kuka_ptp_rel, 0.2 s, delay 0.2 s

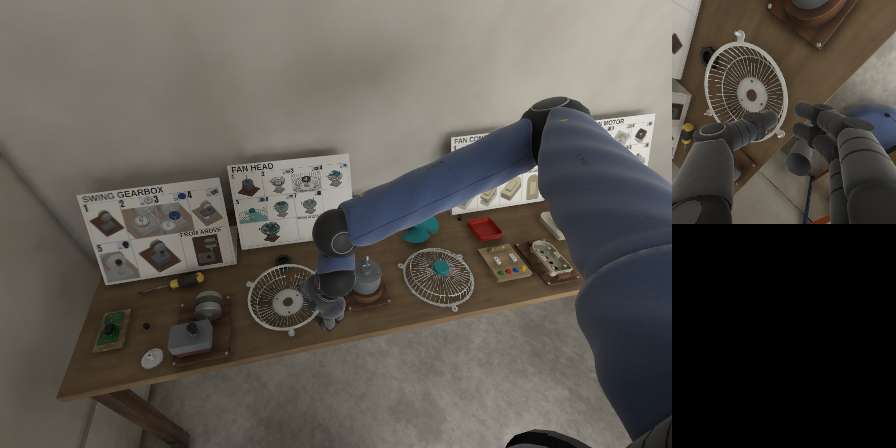R joints 83 34 -112 129 -65 -41 -33, 581 -75 132, 34 12 -93, -79 -51 -35, 20, tips 0 -20 174, 15 22 176, -15 22 176. Torso joints 890. Base. Camera 137 -24 889, 69 -16 -71, -23 -97 0

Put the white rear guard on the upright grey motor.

PTP_REL {A1 -0.75, A2 0.04, A3 0.04, A4 -0.23, A5 0.84, A6 -0.96, A7 0.17}
GRIP(29.3)
